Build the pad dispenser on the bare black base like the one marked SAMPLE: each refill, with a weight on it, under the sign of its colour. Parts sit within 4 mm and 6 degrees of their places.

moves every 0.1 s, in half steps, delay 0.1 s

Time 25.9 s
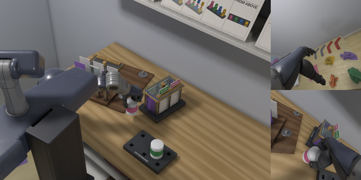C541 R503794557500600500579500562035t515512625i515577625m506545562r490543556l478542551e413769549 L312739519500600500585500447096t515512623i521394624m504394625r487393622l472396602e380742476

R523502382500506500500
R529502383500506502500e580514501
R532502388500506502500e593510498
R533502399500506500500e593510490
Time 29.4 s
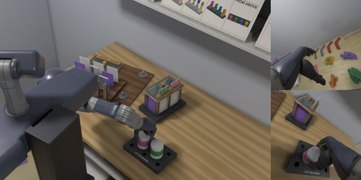C541 R516800513499600500583501556039t515508625i515580626m506545562r490543556l478542551e447777544 L312739519500600500585500447096t515512623i521394624m504394625r487393622l472396602e380742476

R501468496r500499505l500499504
R500474498t500501500m500500506r500499503l501499503
R500480498m500500506r500501505l501499506
hold
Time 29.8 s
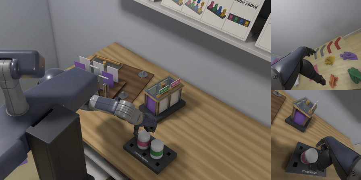C541 R516794513499600500583501556047t515505625i515588626m506544569r490541560l478540554e450775544 L312739519500600500585500447096t515512623i521394624m504394625r487393622l472396602e380742476

Rm500500503
Rr500500502
hold
R500498500t500503500i500497500r500499502
R497494512t500511500i500489500r500499501
